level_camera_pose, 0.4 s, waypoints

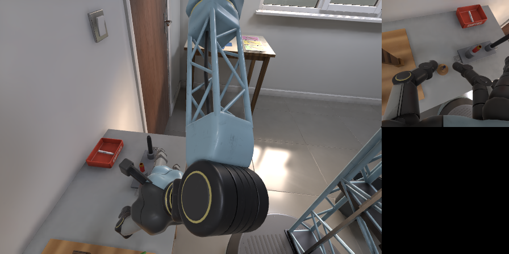R -106 417 227, -55 74 38, 47 -9 88, 32, tips 0 -29 176, 30 124 157, 0 27 178, -30 124 158. Camera 1353, 3 64 77, 100 -4 0
R473604307445574538547491588032t500500500i500500500m500500500r500500500

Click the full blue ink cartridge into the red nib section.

R473605307445574538547491588031t500502500m500498500r500501499
